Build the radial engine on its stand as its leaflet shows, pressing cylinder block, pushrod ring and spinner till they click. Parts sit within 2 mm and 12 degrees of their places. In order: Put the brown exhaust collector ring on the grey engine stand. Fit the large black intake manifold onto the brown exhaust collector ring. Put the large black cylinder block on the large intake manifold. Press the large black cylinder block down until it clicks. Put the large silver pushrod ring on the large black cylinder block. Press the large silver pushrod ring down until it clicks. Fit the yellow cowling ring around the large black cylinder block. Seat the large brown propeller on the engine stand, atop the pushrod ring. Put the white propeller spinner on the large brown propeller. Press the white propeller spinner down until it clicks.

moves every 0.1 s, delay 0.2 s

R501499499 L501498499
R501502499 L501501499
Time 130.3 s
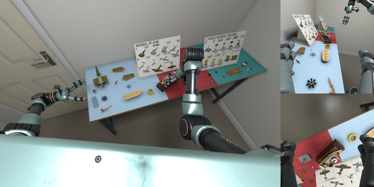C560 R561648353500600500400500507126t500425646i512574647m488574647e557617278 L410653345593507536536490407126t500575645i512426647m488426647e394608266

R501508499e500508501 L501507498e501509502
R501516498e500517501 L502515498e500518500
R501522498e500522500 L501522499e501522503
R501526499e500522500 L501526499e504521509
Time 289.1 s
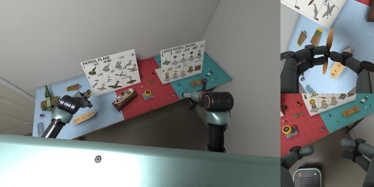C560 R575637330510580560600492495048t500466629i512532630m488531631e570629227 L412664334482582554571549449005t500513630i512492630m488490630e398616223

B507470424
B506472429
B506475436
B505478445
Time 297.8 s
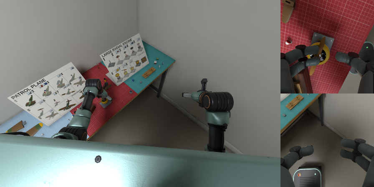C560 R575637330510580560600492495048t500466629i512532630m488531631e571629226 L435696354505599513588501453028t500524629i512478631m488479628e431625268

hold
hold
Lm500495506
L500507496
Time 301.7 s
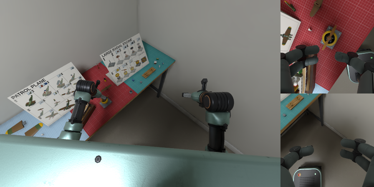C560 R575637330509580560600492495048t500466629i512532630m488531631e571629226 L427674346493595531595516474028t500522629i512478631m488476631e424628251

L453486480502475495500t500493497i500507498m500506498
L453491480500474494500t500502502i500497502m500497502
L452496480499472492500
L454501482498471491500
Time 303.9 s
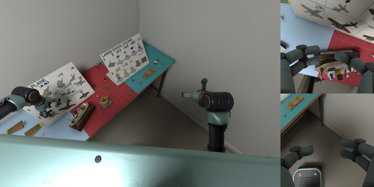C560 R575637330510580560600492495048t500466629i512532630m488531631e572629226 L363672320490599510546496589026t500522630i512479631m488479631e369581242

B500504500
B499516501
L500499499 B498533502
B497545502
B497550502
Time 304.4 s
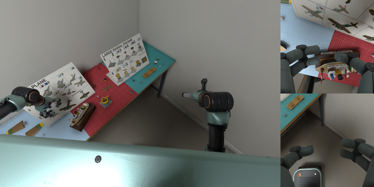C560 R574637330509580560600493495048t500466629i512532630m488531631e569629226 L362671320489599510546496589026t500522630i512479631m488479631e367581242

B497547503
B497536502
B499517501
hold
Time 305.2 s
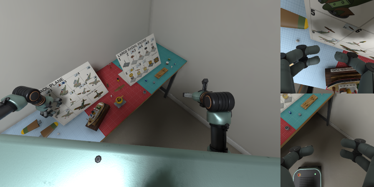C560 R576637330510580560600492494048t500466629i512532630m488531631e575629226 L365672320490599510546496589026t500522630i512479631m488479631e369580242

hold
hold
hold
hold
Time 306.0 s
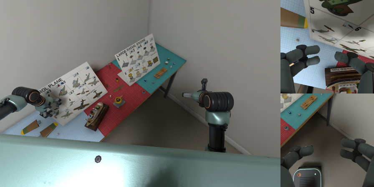C560 R575637330509580560600492495048t500466629i512532630m488531631e570629226 L362674318488599511547496588026t500522630i512479631m488479631e367579240

L486536458498507502500
L487538457495508498500
L487539463493507494500
L488541468491506491500
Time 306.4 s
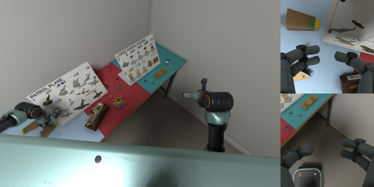C560 R575637331510580560600492495048t500466629i512532630m488531631e572629226 L358688303486598511555499583026t500522630i512479631m488479631e371583233

L492538478493504491500
L496533486495503494500
L499523493
L501514497
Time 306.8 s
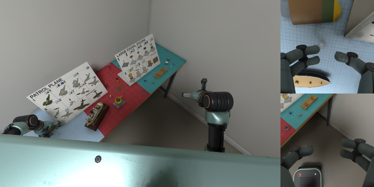C560 R575637331510580560600492495048t500466629i512532630m488531631e571629227 L353703292497600502561500579026t500522630i512479631m488479631e377595232

L501504499
L501500499500500500500
hold
hold
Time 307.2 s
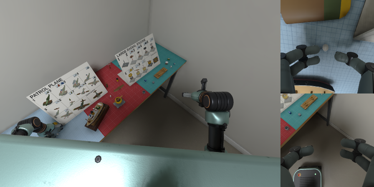C560 R575637331510580560600492495048t500466629i512532630m488531631e571629226 L353711290499600500562500578026t500522630i512479631m488479631e382602235

hold
hold
hold
L500498500
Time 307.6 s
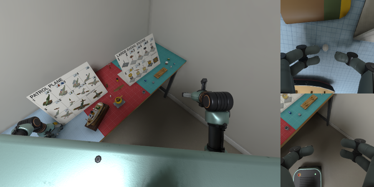C560 R575637331510580560600492495048t500466629i512532630m488531631e571629226 L353711290500600500562500578026t500522630i512479631m488479631e383602235

hold
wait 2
L500499499
L499500498
L499502498
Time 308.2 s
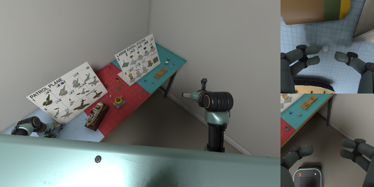C560 R575637331510580560600492495048t500466629i512532630m488531631e571629226 L353711290500600500562500578026t500522630i512479631m488479631e383602236

L500503498
L500504499
L500504500
L501504500
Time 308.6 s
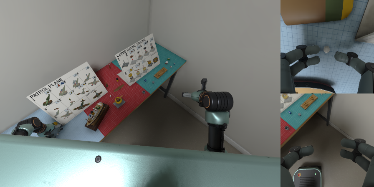C560 R575637331510580560600492495048t500466629i512532630m488531631e571629226 L352712290500600500562500578026t500522630i512479631m488479631e383603236

L501504499
L501504499
L501504499
L501504499
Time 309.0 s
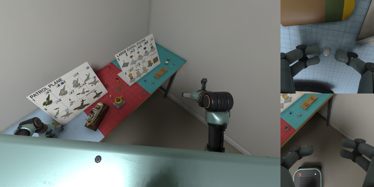C560 R575637331510580560600492495048t500466629i512532630m488531631e571629226 L352714290500600500562500578026t500522630i512479631m488479631e385605238

L501503499
L501501500
L500501499
L500501499
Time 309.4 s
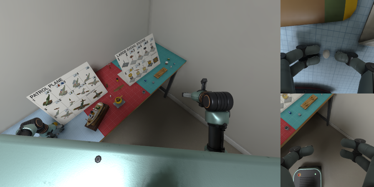C560 R575637331510580560600492495048t500466629i512532630m488531631e571629226 L352716290500600500562500578026t500522630i512479631m488479631e386607239

L501499499
hold
L500499499
hold
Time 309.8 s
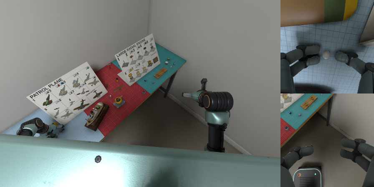C560 R575637331510580560600492495048t500466629i512532630m488531631e571629226 L352717290500600500562500578026t500522629i512479631m488479631e386607240

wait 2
Lt500498500i500501500m500501500
Lt500494500i500505500m500505500
hold
Li500505500m500505500
L500500499t500498500i500505500m500505500
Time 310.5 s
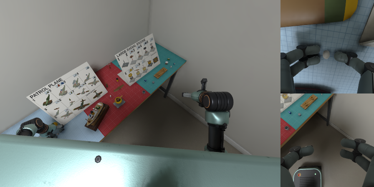C560 R575637331510580560600492495048t500466629i512532630m488531631e571629226 L352717290500600500562500578020t500519629i512481631m488481631e386607240

Lt500498500i500505500m500505500
Lt500497500i500505500m500505500
Lt500497500i500505500m500505500
Lt500496500i500505500m500505500
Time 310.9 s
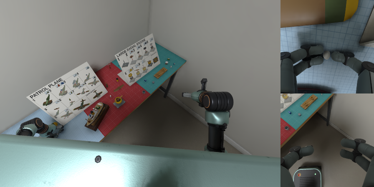C560 R575637331510580560600492495048t500466629i512532630m488531631e571629226 L351717290500600500562500578012t500516629i512487631m488487631e386607240

Lt500496500i500505500m500505500
Lt500496500i500505500m500505500
Lt500500499i500500499m500501500
L501500499t500499498i500501498m500501498
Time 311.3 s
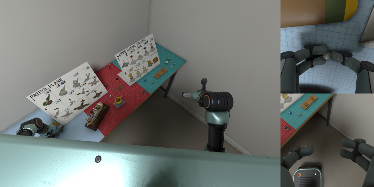C560 R575637331510580560600492495048t500466629i512532630m488531631e571629226 L352717290500600500562500578004t500513630i512491631m488491631e386607240

Lt500498498m500502498
L501499499t500497498i500503499
Lt500497499
hold
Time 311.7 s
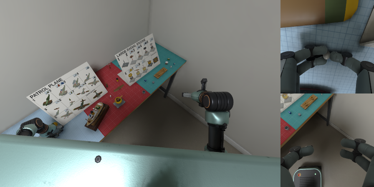C560 R575637331510580560600492495048t500466629i512532630m488531631e571629226 L352717290500600500562500578003t500512629i512492630m488492630e387607240

hold
L501497499
L501495499
L500491499
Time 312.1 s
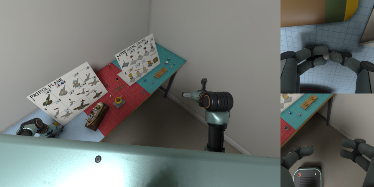C560 R575637331510580560600492495048t500466629i512532630m488531631e571629226 L352717290500600500562500578002t500512629i512492630m488492630e386607240

L501485499
L503476501501500500500
L507469504502501500500
L517465511504501501500
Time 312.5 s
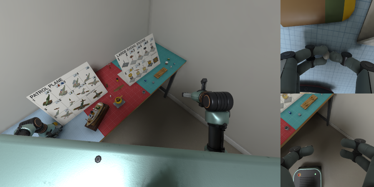C560 R575637331510580560600492495048t500466629i512532630m488531631e571629226 L352712290500600500562500578002t500512629i512493630m488492630e382602235

L529463519507501501500
L540464526509501501500
L545467530510502501500
L546468531511502502500
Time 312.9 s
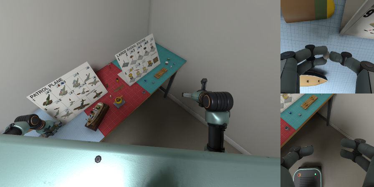C560 R575637331510580560600492495048t500466629i512532630m488531631e571629227 L361697296498600508563495577002t500512629i512493630m488492630e374588231

L547468532511501502500
L547468532511501502500
L546467532511501502500
L546467531511502502500
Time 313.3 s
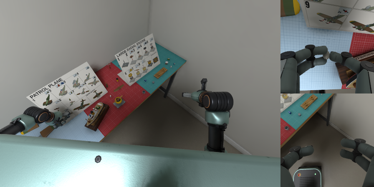C560 R575637331510580560600492495048t500466629i512532630m488531631e571629226 L377686309495598521565487575002t500512629i512493630m488492630e371584231

L546468531511502502500
L546468531511501502500
L547468532511501502500
L547470531510502502500
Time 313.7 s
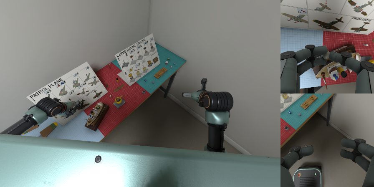C560 R575637331510580560600492495048t500466629i512532630m488531631e571629226 L396672323493593536568478570002t500512629i512493630m488492630e375592231

L548473529509502501500
L552480524507502499500
L556488520505502497500
L560495517504503494500
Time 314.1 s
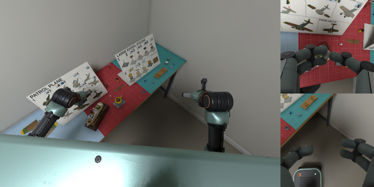C560 R575637331510580560600492495048t500466629i512532630m488531631e571629226 L416659337491586550570470565002t500512629i512493630m488492630e397615233

L561499514503504493500
L558503510502504493500
L551508506501503493500
L535521495501502495500
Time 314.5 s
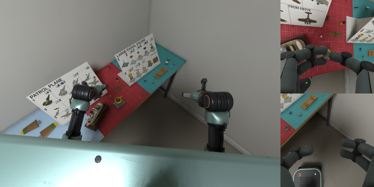C560 R575637330510580560600492495048t500466629i512532630m488531631e570629226 L441657346499584555570461560002t500512629i512493630m488492630e431629238

L519533484502501497500
L504543473
L495546469
L493537475501500500500
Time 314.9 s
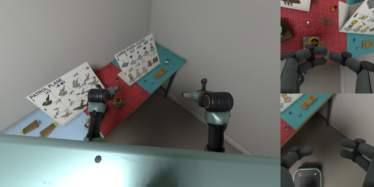C560 R574637330510580560600492495048t500466629i512532630m488531631e570629226 L457665345507583556569455557002t500512629i512493630m488492630e450629233

L495524484
L498512492
hold
L500499499
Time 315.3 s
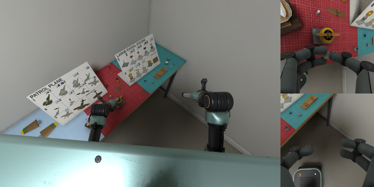C560 R575637331510580560600492495048t500466629i512532630m488531631e571629227 L456681335507582557569454556002t500512629i512493630m488492630e448628223

hold
hold
L500500501498500500500
L500502505496500500500
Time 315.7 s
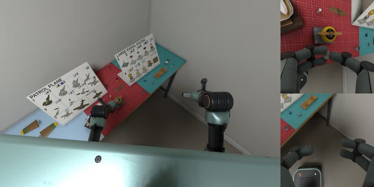C560 R575637331510580560600492495048t500466629i512532630m488531631e570629226 L455682334507582557569455557002t500512629i512493630m488492630e447627222

L501504510492500501500
L501506514488500501500
L501508518485500502500
L501509520483500502500
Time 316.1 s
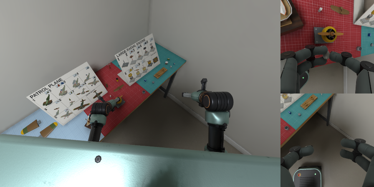C560 R575637331510580560600492495048t500466629i512532630m488531631e571629227 L456683338506587550569460560002t500512629i512493630m488492630e448629232

L502509521482499502500
L501509521481499502500
L501510519483500502500
L501510518485500501500
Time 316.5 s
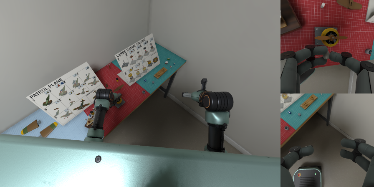C560 R575637331510580560600492495048t500466629i512532630m488531631e571629226 L456687345504595530569476568002t500512629i512493630m488492630e448630248

L501510513488500501500
L500508510491500501500
L500507505495500501500
L500504501498500500500
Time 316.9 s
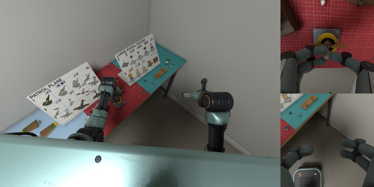C560 R575637330510580560600492495048t500466629i512532630m488531631e571629226 L457693352502600505570495572002t500512629i512493630m488492630e449624271

L500502499
hold
hold
hold
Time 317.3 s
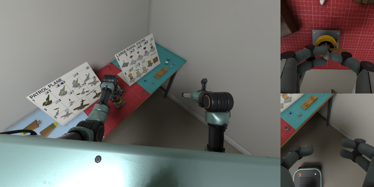C560 R575637330510580560600492495048t500466629i512532630m488531631e570629226 L457695353502600502570497572002t500512629i512493630m488492630e448623274

hold
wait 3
L500500499500501500500
L500501499500503500500
L500501499
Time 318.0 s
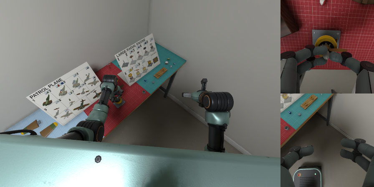C560 R575637330510580560600492495048t500466629i512532630m488531631e571629226 L457695353502600502570497572002t500512629i512493630m488492630e448623274

L500502499
L500503499500501500500
L500503499
L500503499
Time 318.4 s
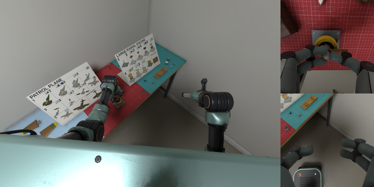C560 R575637330510580560600492495048t500466629i512532630m488531631e571629226 L457696353502600502572497570002t500512629i512493630m488492630e448623274

L500503499
L500502499
L500502499
L500502499
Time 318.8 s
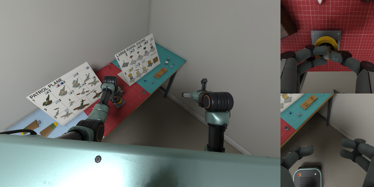C560 R575637330510580560600492495048t500466629i512532630m488531631e571629226 L457698353502600502572497569002t500512629i512493630m488492630e449623274

hold
hold
hold
hold
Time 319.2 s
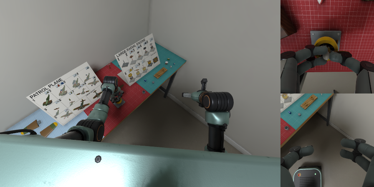C560 R575637330510580560600492495048t500466629i512532630m488531631e571629226 L457698354502600502572497569002t500512629i512493630m488492630e449623275

hold
hold
L499501499
L499502499
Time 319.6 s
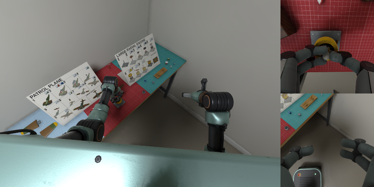C560 R575637330510580560600492495048t500466629i512532630m488531631e571629226 L457698354502600502572497569002t500512629i512493630m488492630e449623275

hold
hold
Lm500501500
L500499498t500499500i500501500
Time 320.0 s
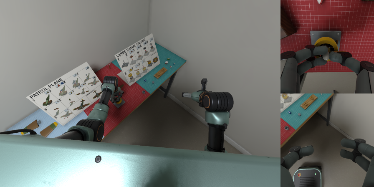C560 R575637330510580560600492495048t500466629i512532630m488531631e570629226 L457699354502600502572497569002t500512628i512493630m488492629e448623275

L500496498t500501500i500499500m500499500
L499494498t500502500i500498500m500498500
L500491499t500504500i500496500m500496500
L500488499t500504500i500495500m500495500
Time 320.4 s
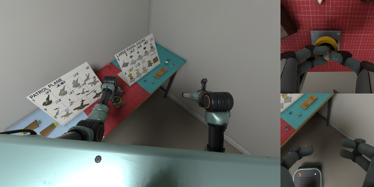C560 R575637330510580560600492495048t500466629i512532630m488531631e571629226 L457697353502600502572497569004t500513629i512492630m488491630e449623274

L500488498t500510500i500488500m500488500
L500489499t500507500
Lm500493500
L499497500m500497501
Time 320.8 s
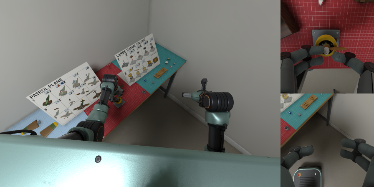C560 R575637330510580560600492495048t500466629i512532630m488531631e571629226 L457693353502600502572497569022t500521629i512482630m488482630e449624273

hold
Lt500500501
L499499498
L496499495500500501500
L492499491499500501500
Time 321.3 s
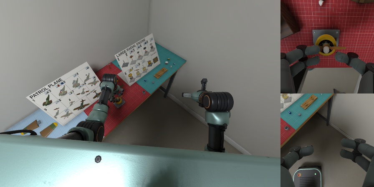C560 R575637330510580560600492495048t500466629i512532630m488531631e571629226 L457692353502600502572497569027t500523629i512479630m488479631e449624273

L490499489499500501500
L491500490499500501500
L495501494
L498503497
